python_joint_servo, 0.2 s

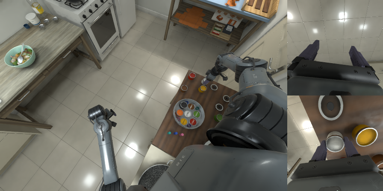R joints -1 67 -40 34 -46 17 36, 142 -766 37, 0 0 -100, -21 98 0, 53. L joints 13 -6 -29 82 13 -96 17, 462 33 124, 0 0 -100, 0 100 0, 94. Torso joints 668. Base. Camera 199 -40 915, 25 -26 -93, -72 -69 0
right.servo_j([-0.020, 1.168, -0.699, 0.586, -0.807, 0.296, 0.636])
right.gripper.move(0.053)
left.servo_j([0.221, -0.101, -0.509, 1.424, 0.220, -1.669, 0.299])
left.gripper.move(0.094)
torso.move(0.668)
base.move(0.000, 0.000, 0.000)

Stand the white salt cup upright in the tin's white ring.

right.servo_j([-0.236, 1.268, -0.537, 0.793, -0.780, 0.273, 0.743])
right.gripper.move(0.047)
left.servo_j([0.222, -0.101, -0.509, 1.424, 0.220, -1.668, 0.299])
